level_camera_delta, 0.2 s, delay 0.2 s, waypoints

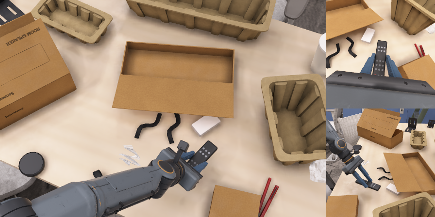R 78 1208 436, 43 78 46, 73 0 -69, 41. Camera 1287, -2 89 46, 100 2 0

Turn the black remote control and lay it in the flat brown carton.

R500494506500501500491
